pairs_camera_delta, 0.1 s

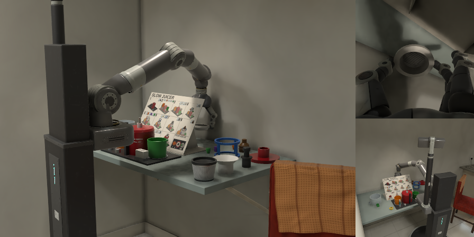R 126 32 2546, 0 96 28, -94 -10 34, 95, tips 0 -62 176, 30 98 175, 0 56 178, -30 99 175. Base. Camera 1317, -1 -98 -17

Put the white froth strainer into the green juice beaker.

position x=+0 y=-45 z=-17 rotation rx=-1.7 ry=+4.2 rz=+2.0 grip=-15 thumb thumb_x=+0 thumb_y=+9 thumb_z=+0 index index_x=+0 index_y=+0 index_z=+0 middle middle_x=+0 middle_y=-14 middle_z=-1 ring ring_x=+0 ring_y=-1 ring_z=+1 | base forward=+0 left=+0 turn_left=+0.0
